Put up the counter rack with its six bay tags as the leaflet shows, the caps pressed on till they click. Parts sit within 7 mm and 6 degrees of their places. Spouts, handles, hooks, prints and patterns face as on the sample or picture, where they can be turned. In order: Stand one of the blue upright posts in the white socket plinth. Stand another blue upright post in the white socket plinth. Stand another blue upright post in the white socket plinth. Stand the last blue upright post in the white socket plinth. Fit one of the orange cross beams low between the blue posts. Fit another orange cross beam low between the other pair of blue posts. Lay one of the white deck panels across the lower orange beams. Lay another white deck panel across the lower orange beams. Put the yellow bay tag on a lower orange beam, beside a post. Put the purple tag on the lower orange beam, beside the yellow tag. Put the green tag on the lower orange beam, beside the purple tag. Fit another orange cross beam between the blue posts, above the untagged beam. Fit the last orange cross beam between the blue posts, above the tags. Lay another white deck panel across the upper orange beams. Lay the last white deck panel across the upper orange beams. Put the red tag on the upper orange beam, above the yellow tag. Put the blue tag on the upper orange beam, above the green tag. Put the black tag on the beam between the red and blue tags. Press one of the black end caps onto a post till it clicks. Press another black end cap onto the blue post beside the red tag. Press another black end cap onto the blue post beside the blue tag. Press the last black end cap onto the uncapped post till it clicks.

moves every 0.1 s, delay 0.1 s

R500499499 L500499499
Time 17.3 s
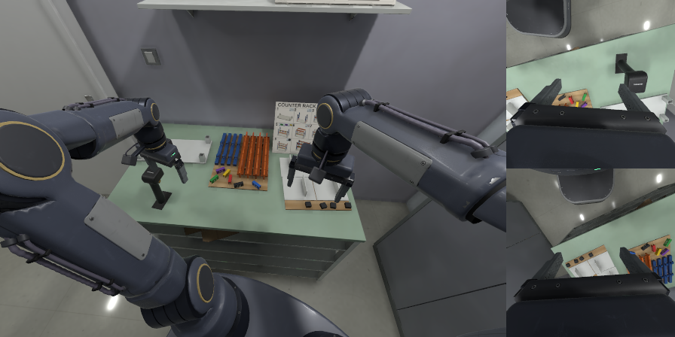C549 R538608325500600500408500540110e564536253 L432627355500600500408500540110e436538283 E524548

B500504505
B499513519
B498525537
B497535553
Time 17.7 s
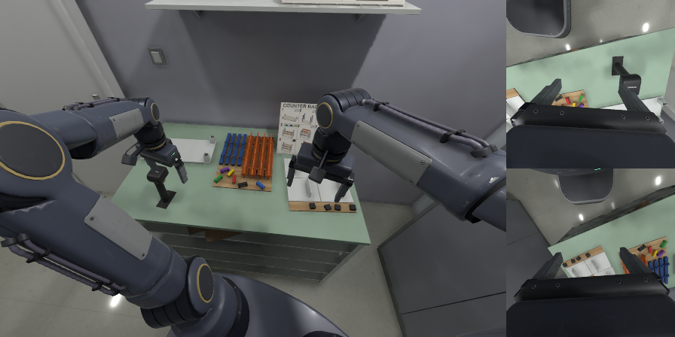C549 R537608325500600500408500540110e566536251 L431627355500600500408500540110e438538283 E524548

B497541562
R499500499 L499500499 B497542564
B497540560
B497533551
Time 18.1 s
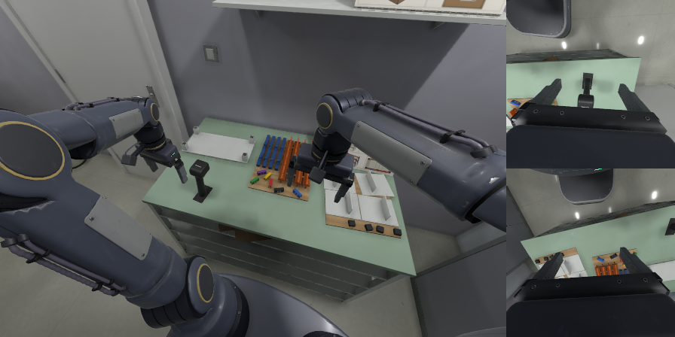C549 R538608325500600500408500540110e565536252 L431628354500600500408500540110e436538282 E524548

B498523536
B499511518
B501508512
B504515523
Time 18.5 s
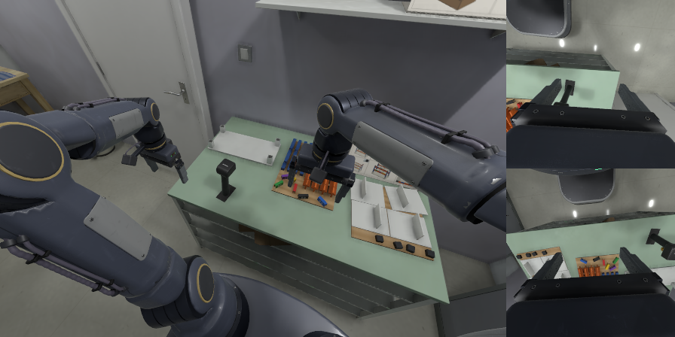C549 R538608325500600500408500540110e564536253 L432627354500600500408500540110e436538283 E524548

B507527541
B509536556
B509542564
B509541563
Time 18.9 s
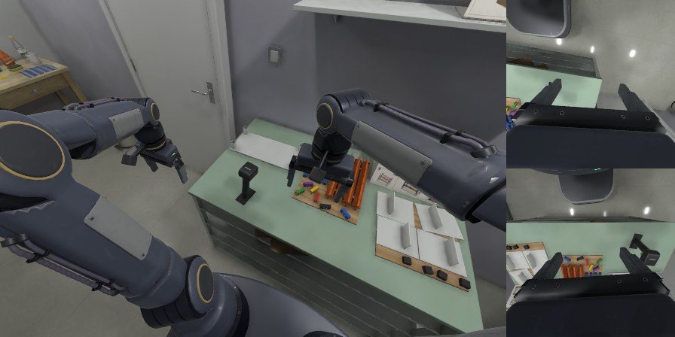C549 R538608325500600500408500540110e567536249 L431628354500600500408500540110e439538282 E524548

B508537558
B507530548
B505520531
B503509515
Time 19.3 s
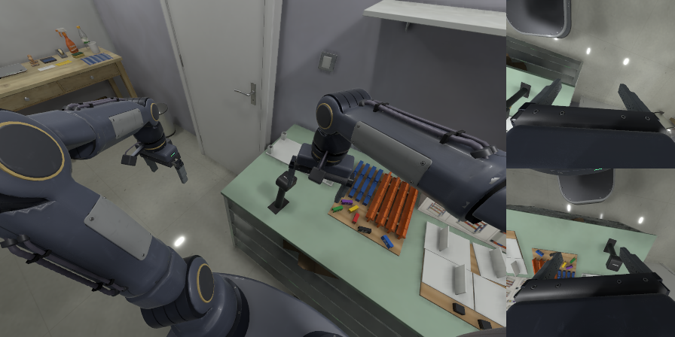C549 R538608325500600500408500540110e566536251 L432628354500600500408501540110e438538282 E524548

B504508513
B509515526
B516527545
B520535559
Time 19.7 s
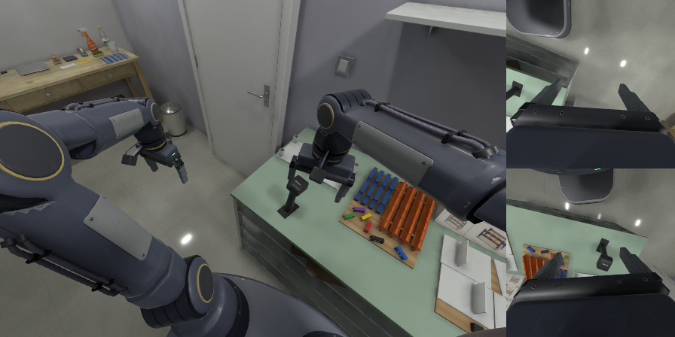C548 R537608325500600500408500540110e564536254 L431627355500600500408500540110e435538284 E524548

B522538563
B521536562
B518532556
B514525543
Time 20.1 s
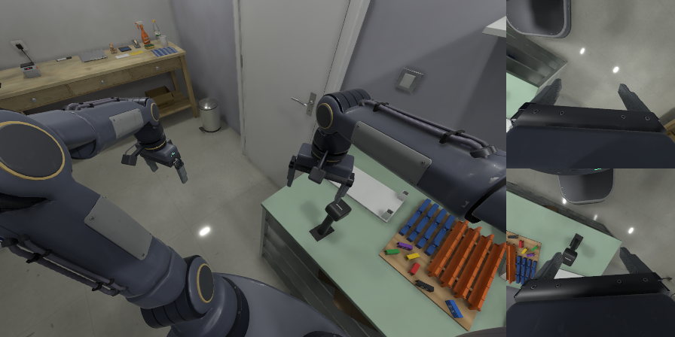C549 R538608325500600500408500540110e565536252 L431628354500600500408500540110e436538282 E524548

B509515525
B505507513
B507507517
B516513532
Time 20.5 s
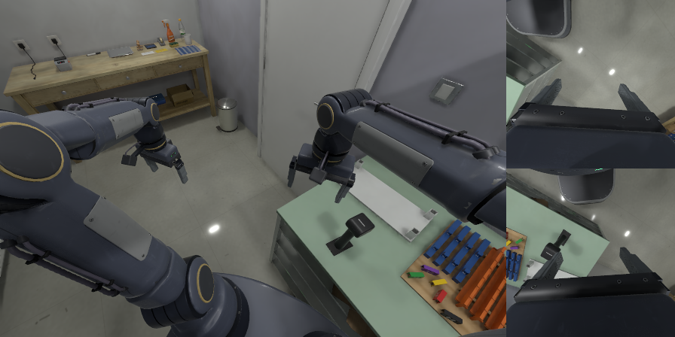C548 R538608325500600500408500540110e564536253 L432627354500600500408500540110e436538283 E524548

B525522549
B530528561
B531529564
B530528563
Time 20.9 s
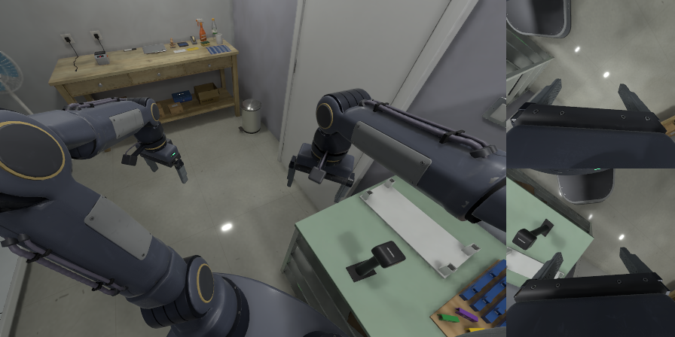C549 R538608325500600500408500540110e565536249 L431628354500600500408500540110e438538282 E524548

B526524554
B519517540
B511509522
hold
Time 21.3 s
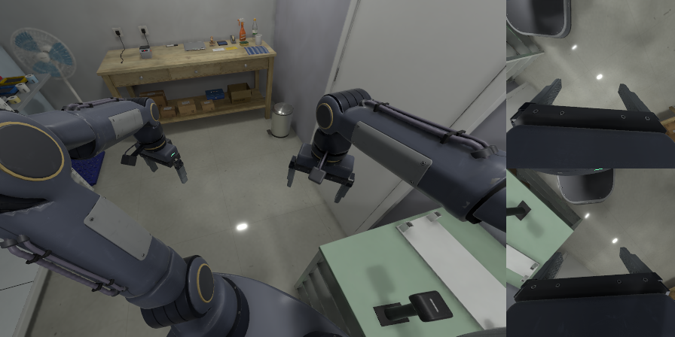C549 R538608325500600500408500540110e565536251 L432628354500600499408501540110e437538281 E524548

hold
hold
hold
hold
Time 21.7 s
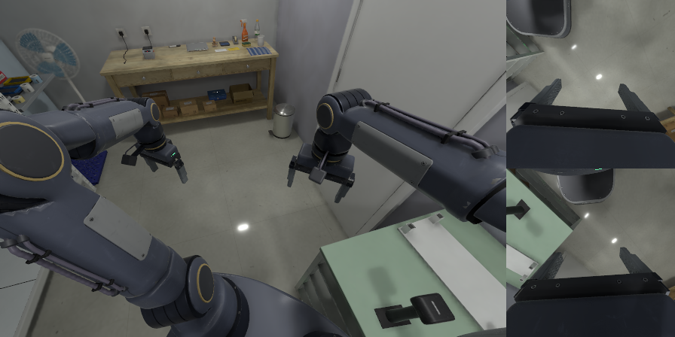C549 R538608325500600500408500540110e564536253 L431628355500600500408500540110e436538283 E524548

hold
hold
E497500
E482500
E455500
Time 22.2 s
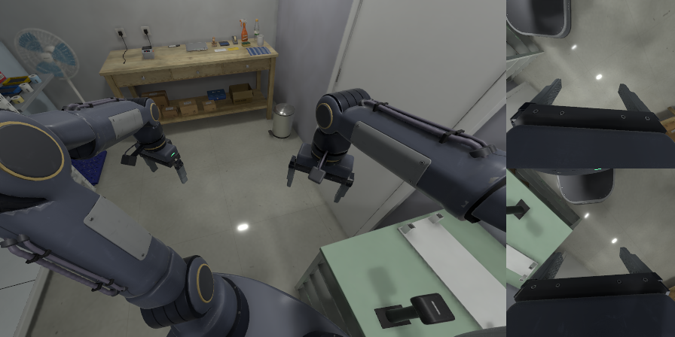C549 R536608326500600500408500538110e564536254 L429627353500600500408500538110e435538282 E523548

E422500
E390500
E365500
E351500
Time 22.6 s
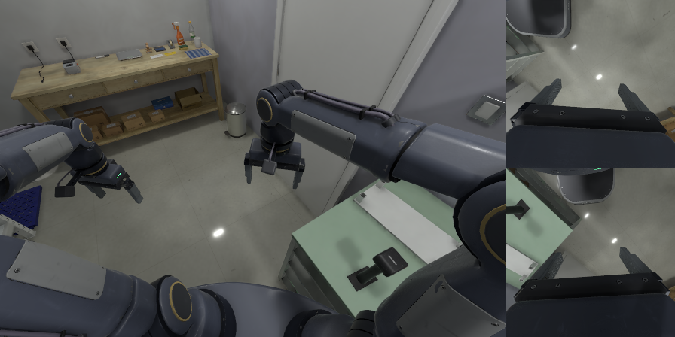C549 R496608333500600500400500500110e550536277 L387627317500600500400500500110e421538253 E500548

E350500
E360500
E381500
E412500
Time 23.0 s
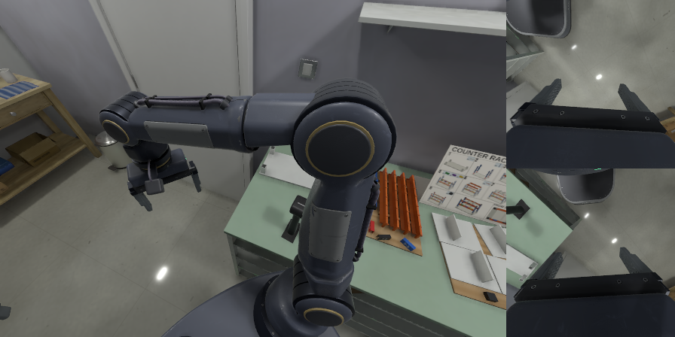C548 R439608313500600500418500443110e515536298 L359627238500600500418500443110e422538204 E465548

E448500
hold
hold
hold
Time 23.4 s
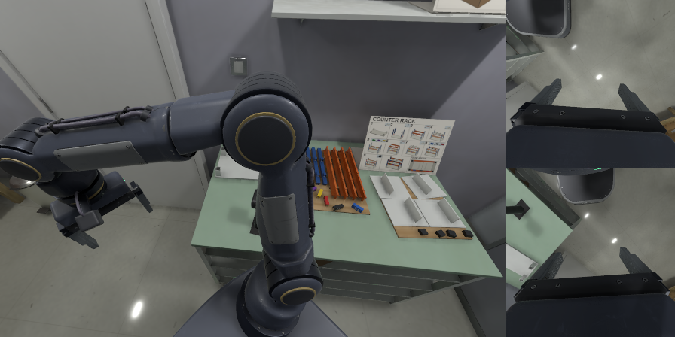C548 R426608301500600500430500429110e503536299 L360627212500600500430500429110e429538191 E455548

hold
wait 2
R507501504500501500460 L505499496500499500500
R515502510501502500460 L511499491500498500500
R527504519502504501460 L521499482500495500500
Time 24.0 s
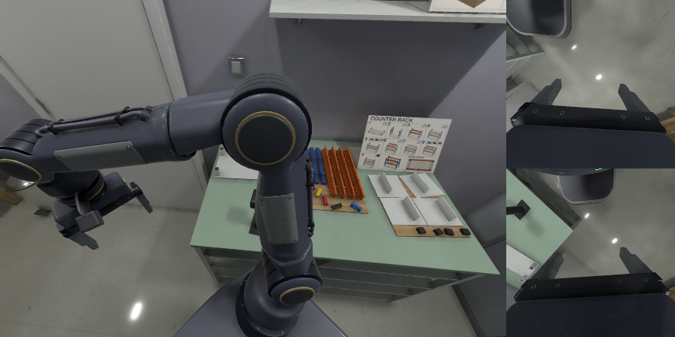C548 R428608302500600500429501430110e505536300 L362628211501600500430500428110e431537190 E455548

R536506527503506502500 L529499474500493500500
R543508531503507501460 L535499469500492500500
R544508532503507501460 L537499468500492500500
R544509533504507501460 L538499466500491500500
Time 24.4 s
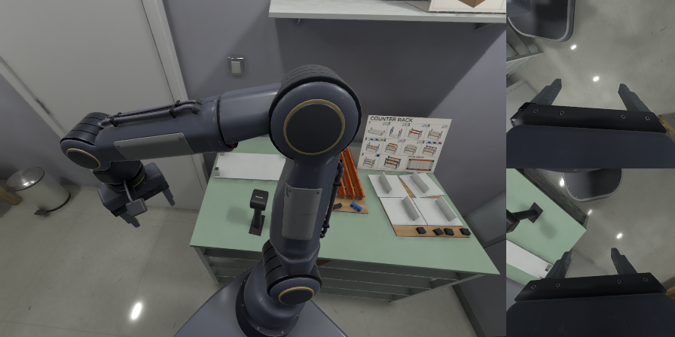C548 R444612315498600505422502437063e521535303 L375628198500600500439500421110e445536188 E455548

R544510533504507501460 L537499466500491500500
R544511533503507501473 L537500466500491500500
R544512532503507501500 L537500466499491500500
R543514532504507501500 L535499468499491500500
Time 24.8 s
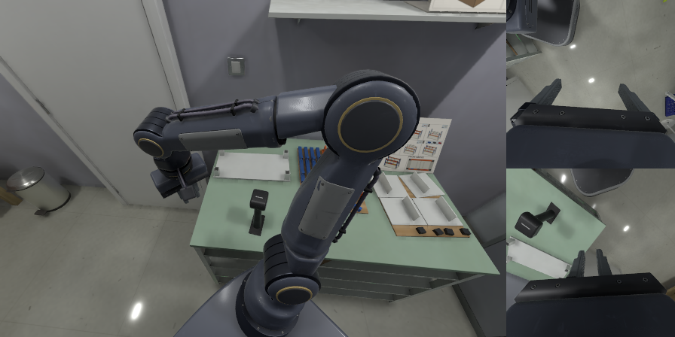C548 R462617329497600510416503446021e537537304 L390628184500600500450500413110e462537188 E455548

R543516532504507501500 L531499471500492499500
R542517532503507501500 L523500479500495499500
R542518532503507501500 L515500486500497500500
R541518531504507501500 L507500494
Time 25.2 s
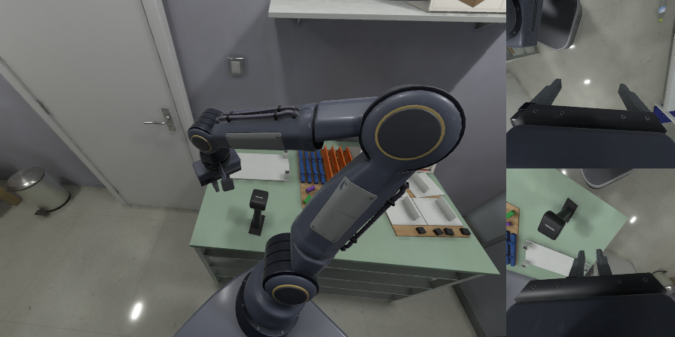C548 R482625344496599515410503456021e548540301 L401627174500600501458501409110e470538191 E455548

R542519532504507501500
R542520531504507501500
R542520532504507500500
R542520532504507500500e502500497
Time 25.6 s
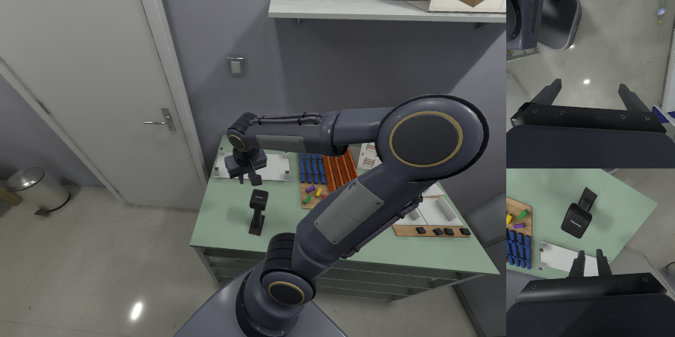C548 R498633356497598520407504464021e552541298 L401627174500600501458500409110e471538191 E455548

R541519532504507501500
R542519532504507501500
R542519532503507501500
R540519531503507501500
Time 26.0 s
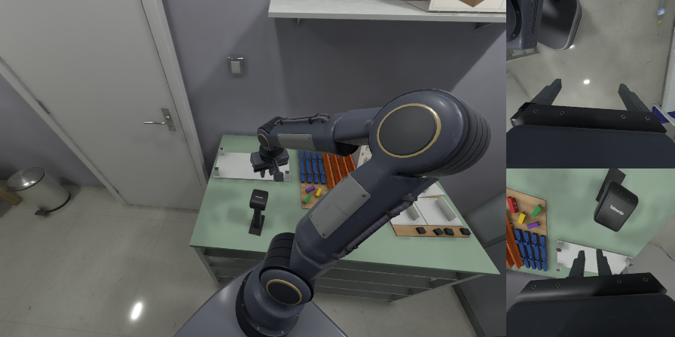C548 R515641369497597524404504474021e548539299 L401627174500600501458500409110e471538191 E455548

R540519532504507501500
R541519532504507501500
R543519533504508501500
R543519533504507500500
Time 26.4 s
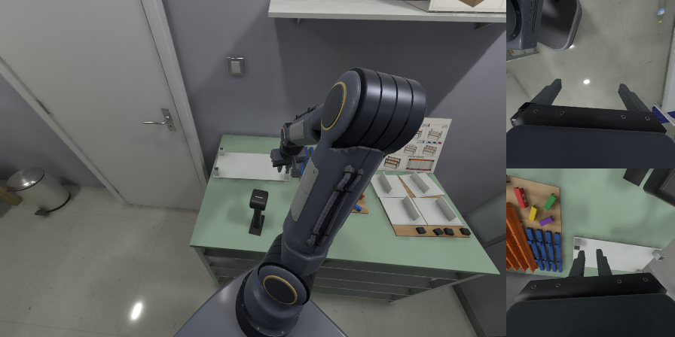C548 R533649382498596529401503485021e531538310 L401627174500600501458500409110e471538191 E455548

R543520532504507501500
R542520532504507501500
R542520532504507501500
R540519531504507501500
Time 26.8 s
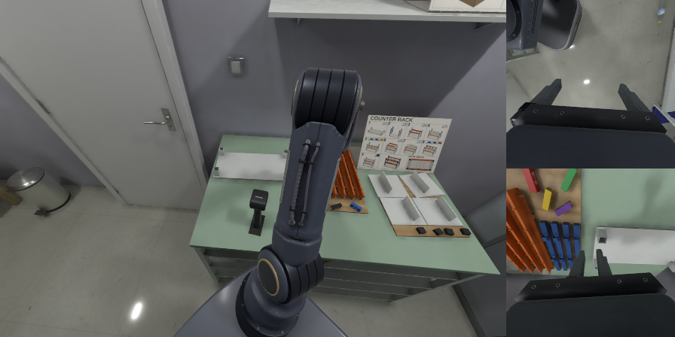C548 R551658396501594534400503495021e528546327 L401627174500600501458500409110e471538191 E455548

R541519531504507502500
R542519531504507502500
R540519530504506501500
R531519525503505501500
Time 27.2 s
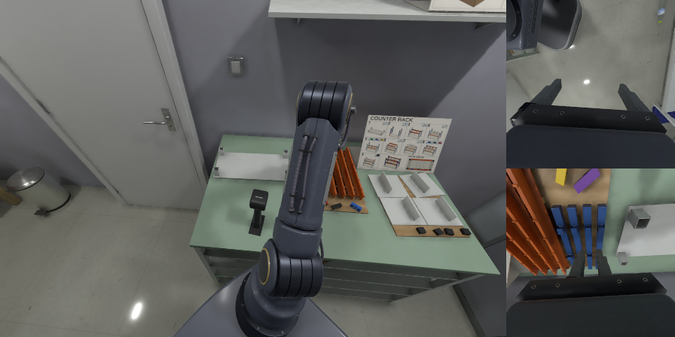C549 R569666409503592539400501505021e535558340 L401627174500600501458500409110e471538190 E455548

R520518518502504501500
R509514510
R502510505
R500505501
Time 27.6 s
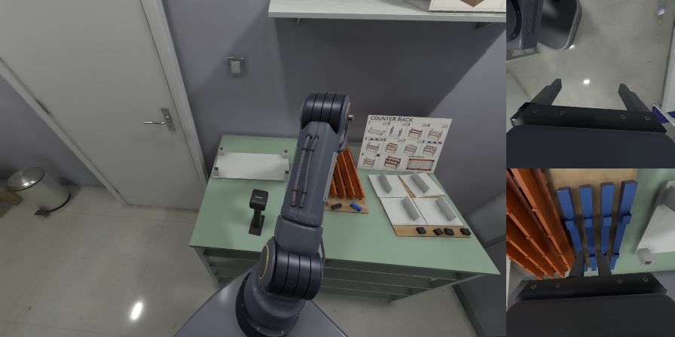C549 R575673415503592540400500509021e539565346 L401627174500600500458500409110e471538190 E455548

hold
hold
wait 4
R499498499 L499500498
hold
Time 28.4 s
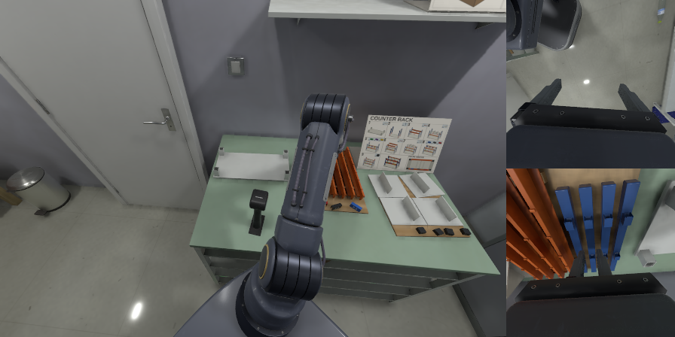C549 R574674415503592540400500509021e539565346 L401627174500600500458500409110e471538190 E455548

hold
hold
R499503501
R499507503
R499512505501500500500
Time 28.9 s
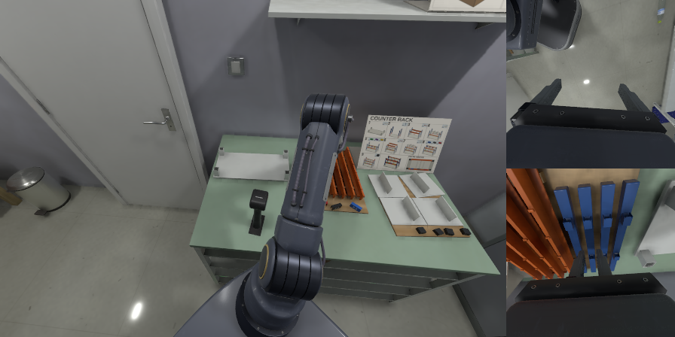C549 R574675415503592540400500509021e539566347 L401627174500600500458500409110e471538190 E455548

R500515506
R500516506
R500515507
R501511505
